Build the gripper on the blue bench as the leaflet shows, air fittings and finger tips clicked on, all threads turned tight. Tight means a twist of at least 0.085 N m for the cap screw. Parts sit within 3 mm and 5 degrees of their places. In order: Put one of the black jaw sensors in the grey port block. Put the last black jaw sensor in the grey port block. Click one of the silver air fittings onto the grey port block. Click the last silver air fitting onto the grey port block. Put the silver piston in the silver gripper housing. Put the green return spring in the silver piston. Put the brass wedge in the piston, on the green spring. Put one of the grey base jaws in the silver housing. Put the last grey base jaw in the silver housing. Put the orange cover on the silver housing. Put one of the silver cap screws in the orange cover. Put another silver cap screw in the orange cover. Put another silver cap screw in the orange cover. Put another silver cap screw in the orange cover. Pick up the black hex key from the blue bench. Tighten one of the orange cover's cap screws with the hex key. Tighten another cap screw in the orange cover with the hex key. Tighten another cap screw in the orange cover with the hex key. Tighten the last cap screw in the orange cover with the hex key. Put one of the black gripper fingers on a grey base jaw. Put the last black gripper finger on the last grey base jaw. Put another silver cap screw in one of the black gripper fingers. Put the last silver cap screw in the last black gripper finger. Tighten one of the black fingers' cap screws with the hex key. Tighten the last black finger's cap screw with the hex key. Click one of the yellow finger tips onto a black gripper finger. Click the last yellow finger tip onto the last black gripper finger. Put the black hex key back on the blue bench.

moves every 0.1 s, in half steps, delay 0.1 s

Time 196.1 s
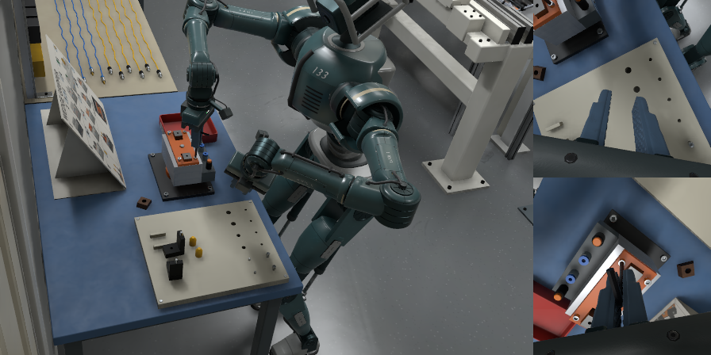C541 R482756572499600499458499409005e476695647 L513754532483588545591531473024e592706478

R500504500500602500500
R500504500500564500500
hold
hold
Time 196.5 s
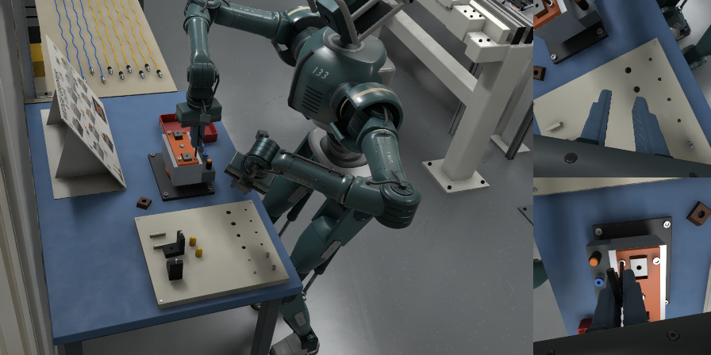C541 R482756572499600499410499457005e477693647 L514754532483588545591531473024e592706478

hold
R500494500500482500500
R500484500500458500500
R500486500500426500500
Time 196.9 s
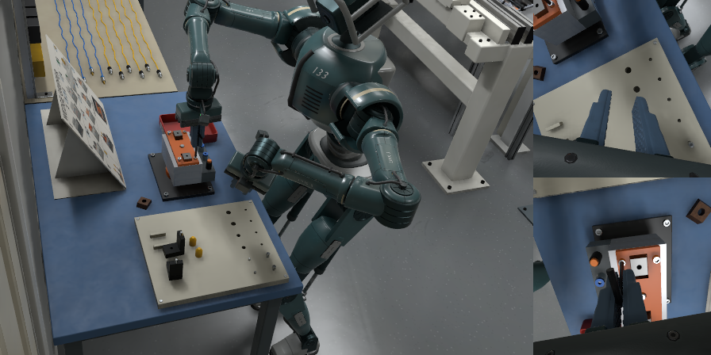C541 R482756572499600499412499453005e477692647 L513754532484588545591531473024e592706478

R500494500500400500500
R499500498500390500500e498508501
R499500498498388501500
R502500499498386501500
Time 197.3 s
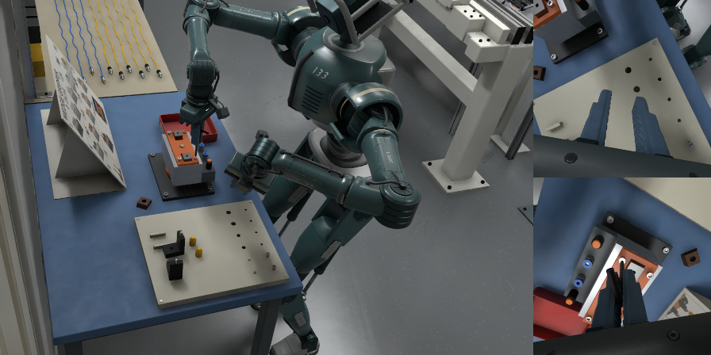C541 R482754572499600500462499408005e476694647 L513754532484588545591531473024e592706478

R502500499500386500500
R500500500500386500500
R500500500500386500500
R501500502500386500500
